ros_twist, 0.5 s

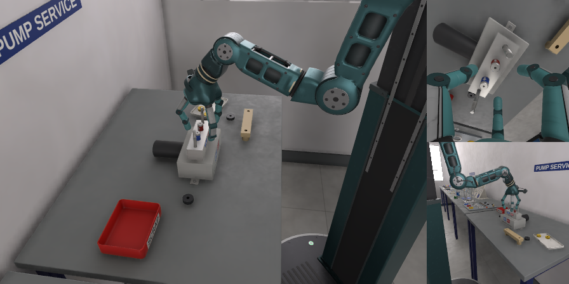R 338 -286 124, -1 0 -100, -82 57 1, 78, tips 0 -48 152, 40 23 153, -41 24 152. Base. Camera 643 434 687, -33 -71 -62, -90 44 -3

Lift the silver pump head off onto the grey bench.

twist: {linear: {x: 0.008, y: -0.003, z: -0.076}, angular: {x: 0.00, y: 0.00, z: 0.00}}
gripper: {position: 0.078}
thumb: {thumb_x: 0.000, thumb_y: 0.000, thumb_z: 0.000}
index: {index_x: 0.000, index_y: 0.000, index_z: 0.000}
middle: {middle_x: 0.000, middle_y: 0.000, middle_z: 0.000}
cmd_vel: {linear: {x: 0.000, y: 0.000}, angular: {z: 0.000}}
